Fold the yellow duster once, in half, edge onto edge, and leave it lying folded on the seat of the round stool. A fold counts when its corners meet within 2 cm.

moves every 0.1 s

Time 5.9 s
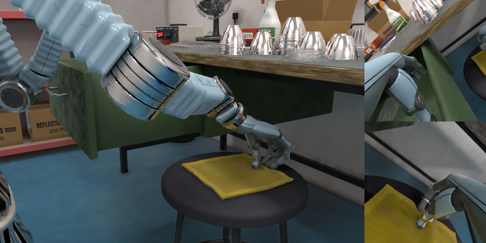C516 R549581440497600499590503543015t516574626i525605627m506605627r489606622l472609606e487514357 L468528466500600500418500443108t516477626i525345627m507345627r489344622l472344603e388537461

R497502498i500495500m500496501r500495500l500495500
R497501498i500495500m500496501r500495500l500495500
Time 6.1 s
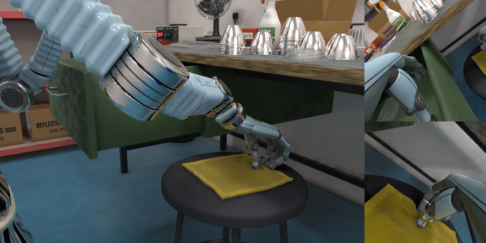C516 R549581440497600499590503543010t516576627i525602627m506603627r489603623l472606606e487514356 L468528466500600500418500443108t516477626i525345627m507345627r489344622l472344603e388537461

R497501498i500495500m500496501r500495500l500495500
R498502498t500502500i500495500m500495500r500495500l500495500
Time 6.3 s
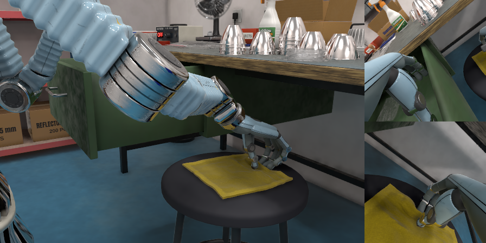C516 R548581440497600499590503543008t516575626i525599627m506601627r489601623l472603606e487514356 L468528466500600500418500443108t516477626i525345627m507345627r489344622l472344603e388537461

R497502498t500504500i500495500m500495500r500495500l500495500
R497500498t500505500i500495500m500495500r500495500l500495500
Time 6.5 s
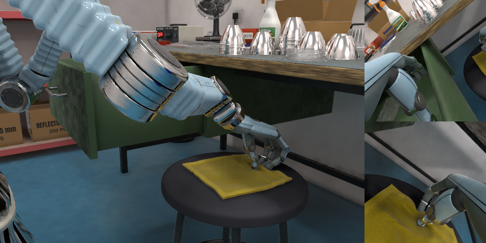C516 R548581440497600499590503543004t516577627i525597628m506597627r489597622l472600606e487514356 L468528466500600500418500443108t516477626i525345627m507345627r489344622l472344603e388537461

R497496498t500498500i500495500m500495501r500495500l500495500
R496490498i500494499m500495500r500495500l500495500e504495493
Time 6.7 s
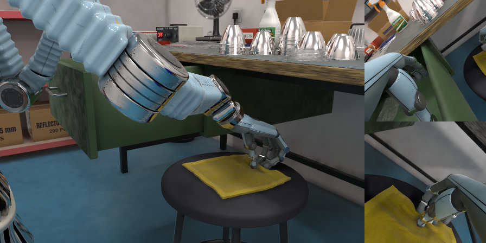C516 R547580439497600499590504543003t516577627i525595628m506596627r489594622l472597606e487514355 L468528466500600500418500443108t516477626i525345627m507345627r489344622l472344603e388537461

R492482496501500499500i500494499m500495500r500496500l500496500e504493487
R489478495501500498500t500501499i500504500m500505500r500501500l500500499
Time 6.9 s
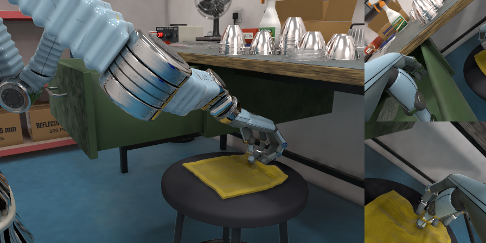C516 R545575438498600499590502543002t516574627i525592627m506592628r489591622l472594606e488513352 L468528466500600500418500443108t516477626i525345627m507345627r489344622l472344603e388537461

R489482494501500498500t501506498i499503499m500504499r500501500l500501500
R492488496t501509497i499500499m500503499
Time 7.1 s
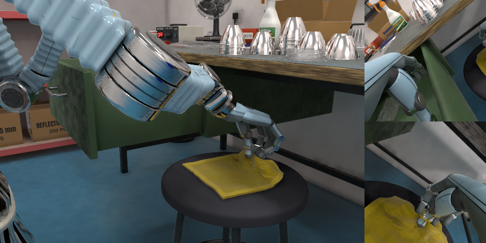C516 R543572437499600500590500543003t516577626i525595627m506597627r489593623l472595606e488512349 L468528466500600500418500443108t516477626i525345627m507345627r489344622l472344603e388537461

R496494498t501509497i499497498m500499499
R498498499500500500500
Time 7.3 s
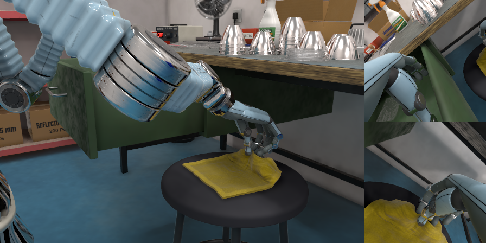C516 R542571437499600500590500543001t516579625i525595627m506597627r489593623l472595606e488512348 L468528466500600500418500443108t516477626i525345627m507345627r489344622l472344603e388537461

hold
R500500500
hold
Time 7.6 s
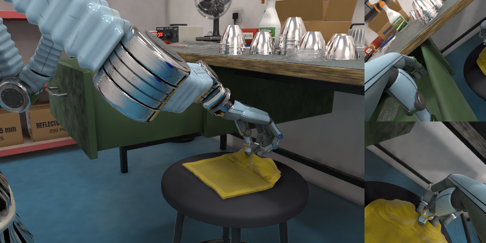C516 R542571437500600500590500543000t517579625i525596627m506597627r489593623l472595606e488512348 L468528466500600500418500443108t516477626i525345627m507345627r489344622l472344603e388537461

R499499500
R495496499
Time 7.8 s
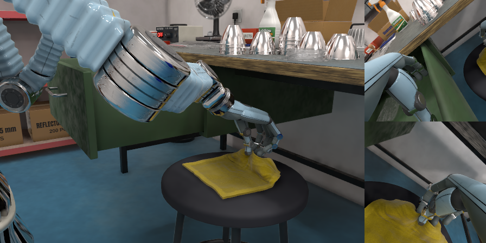C516 R542571437500600500590500543000t517579625i525596627m506597627r489593623l472595606e488512348 L468528466500600500418500443108t516477626i525345627m507345627r489344622l472344603e388537461

R490492496
R483488493
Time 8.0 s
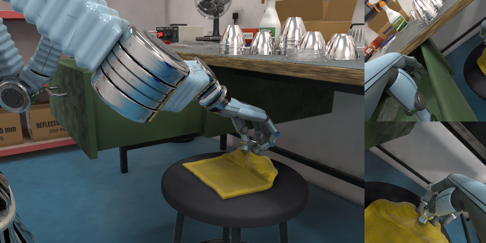C516 R540569436500600500590500543000t517579625i525596627m506597627r489593623l472595606e487512346 L468528466500600500418500443108t516477626i525345627m507345627r489344622l472344603e388537461

R476486491
R470494487
